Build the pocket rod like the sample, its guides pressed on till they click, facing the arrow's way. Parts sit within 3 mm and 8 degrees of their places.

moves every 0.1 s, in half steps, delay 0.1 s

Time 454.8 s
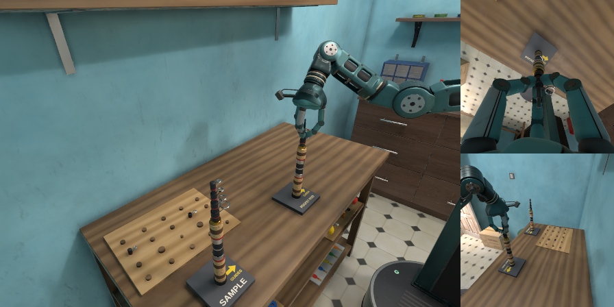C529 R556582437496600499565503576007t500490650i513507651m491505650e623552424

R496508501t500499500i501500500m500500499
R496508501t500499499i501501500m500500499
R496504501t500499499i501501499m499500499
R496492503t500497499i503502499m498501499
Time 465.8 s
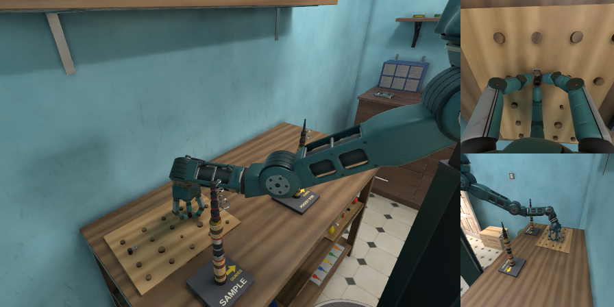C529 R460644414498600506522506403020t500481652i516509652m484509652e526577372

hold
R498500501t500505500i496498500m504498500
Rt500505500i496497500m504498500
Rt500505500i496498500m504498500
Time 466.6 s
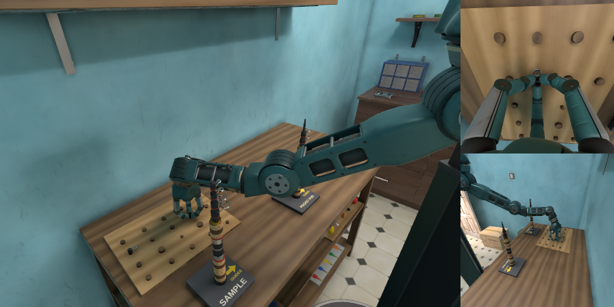C529 R459644414498600506522506403009t500488652i511507653m489506653e526577372

Rm515491490
Ri484491490m514492491
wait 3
R500498500
R500494500
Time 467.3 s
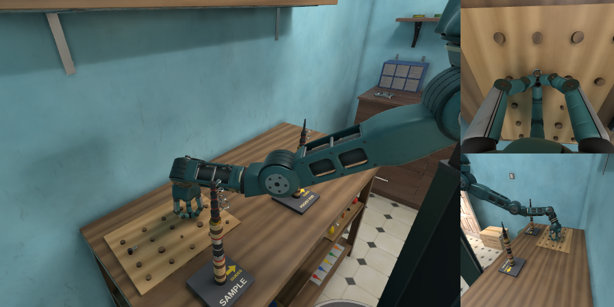C529 R459645414498600506522506403007t500489652i511506652m490506652e526577372

R502488499
R500478500
R500472500
R500472500
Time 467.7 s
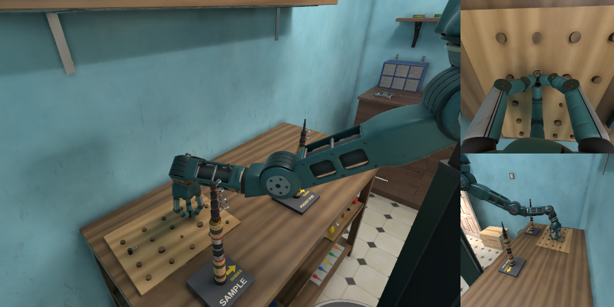C529 R460642414498600506522506403007t500489652i511506652m490506652e526578372

R502482499
hold
hold
hold
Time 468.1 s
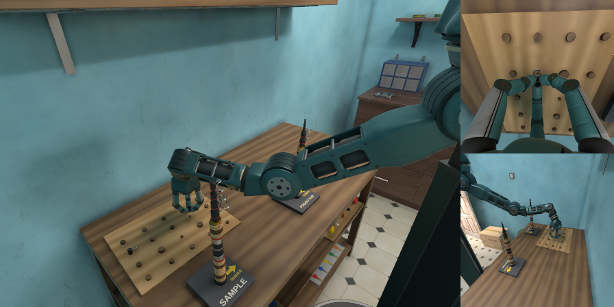C529 R460638414498600506522506403007t500489652i511506652m490506652e527578371

R493482504
R488462508
R478446514
R470440517
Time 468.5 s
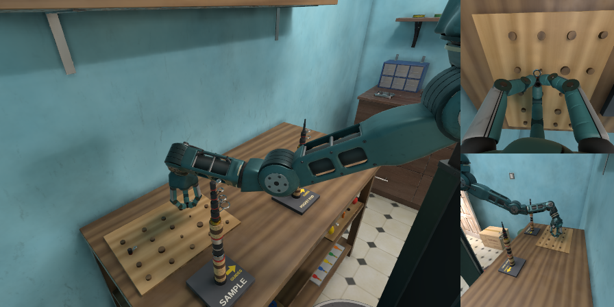C529 R458633415498600506522506403007t500489652i511506652m490506652e525576372

R463424518
R463414513499502498500
R470404499
R479400484
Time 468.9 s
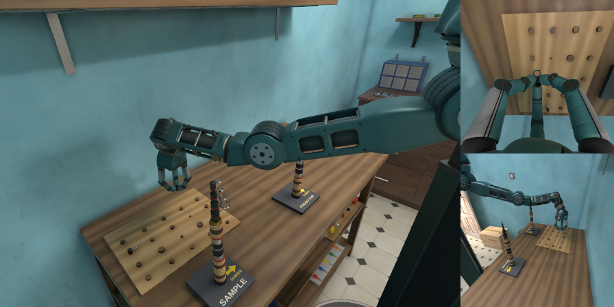C529 R450616419499600506521506402007t500489652i511506652m490506652e518560375

R488402471
R499404462499500498500
R505408459
R505412459497500500500
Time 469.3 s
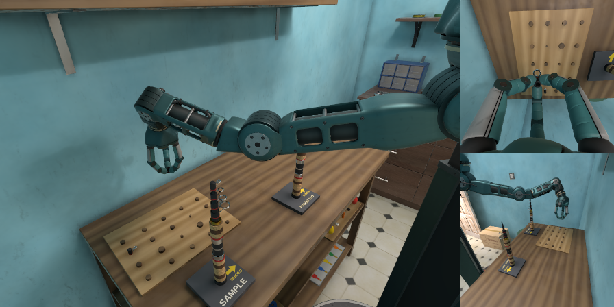C529 R448592411499600505521505402007t500489652i511506652m490506652e514552372

R503424466
R501434476499500498500
R497448484
R498462491
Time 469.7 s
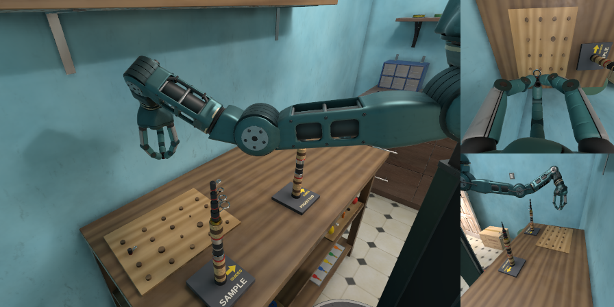C529 R448577405499600504521504402007t500489652i511506652m490506652e512546370

R497482497499500498500
R499494498i484490489m514493491
R500500500
hold
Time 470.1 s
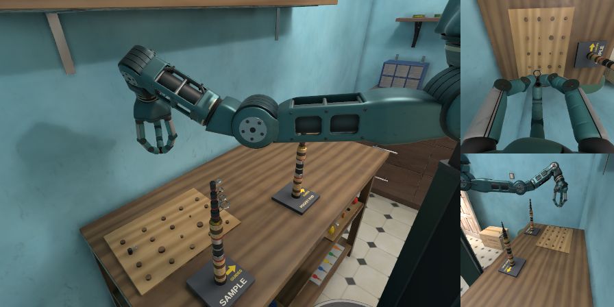C529 R448575404500600504521504402007t500489652i511506652m490506651e511543369

Ri484490490m514493492
B495500500
B486500500
B475500500
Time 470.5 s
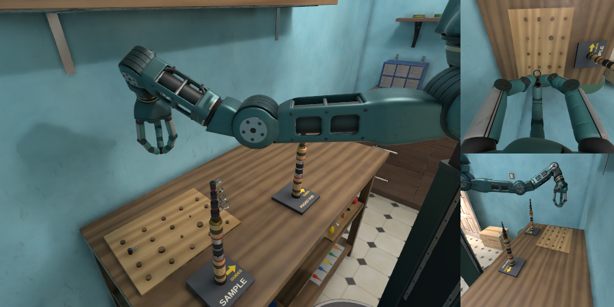C529 R449575404500600504521504402007t500489652i511506652m490506651e512543370

B466500499
B457500498
B450500498
Ri484490490m514493492 B443500498
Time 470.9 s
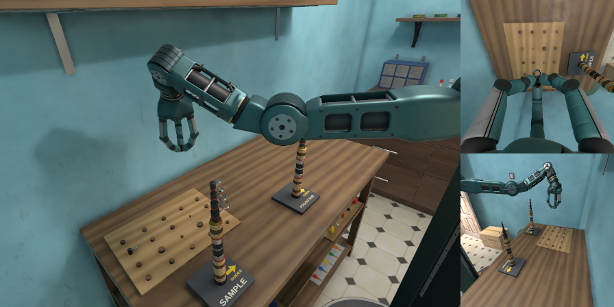C529 R465575407500600504521504402007t500489652i511506652m490506651e525543372

Ri484490490m514493492 B439500499
Ri484490490m514493492 B435500499
Ri484490490m514493492 B433500499
Ri484490490m514493492 B432500499
